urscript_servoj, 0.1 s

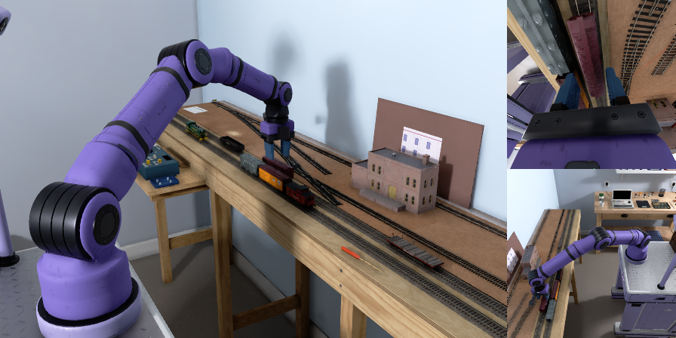R joints -41 59 -17 58 16 65 115, 903 375 78, -1 0 -100, 100 0 -1, 44. Camera 133 -961 590, 43 84 -34, 88 -47 -3
servoj([-0.7158, 1.0230, -0.2902, 1.0190, 0.2772, 1.1414, 2.0156])
rq_move(134)

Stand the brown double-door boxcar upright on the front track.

servoj([-0.7173, 1.0263, -0.2876, 1.0283, 0.2770, 1.1211, 2.0073])
